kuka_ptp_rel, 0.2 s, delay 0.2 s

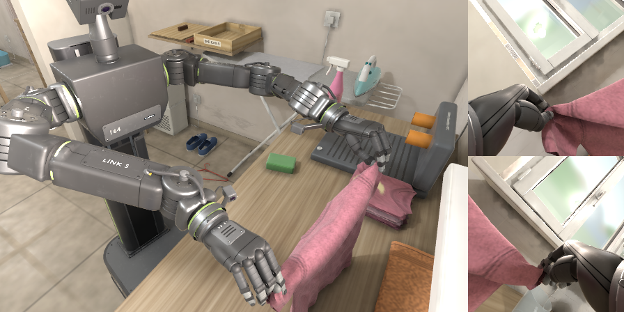R joints 110 22 -122 70 25 -38 101, 783 -130 245, 67 0 -74, 74 0 67, 0, tips 13 53 97, 20 50 107, 4 31 99, -10 39 102, -23 40 92. L joints 87 34 -71 71 28 -40 56, 781 188 284, 67 -9 -74, -74 0 -67, 0, tips 17 -42 101, 18 -50 107, 6 -41 103, -10 -40 102, -23 -41 92. Torso joints 705. Base. Camera 893 -312 647, -56 55 -62, 70 72 0

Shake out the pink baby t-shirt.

R: PTP_REL {A1 -0.31, A2 2.19, A3 -0.18, A4 5.26, A5 -1.41, A6 -2.34, A7 1.10}
L: PTP_REL {A1 -1.98, A2 2.92, A3 -0.68, A4 6.19, A5 -2.14, A6 -2.90, A7 4.06}
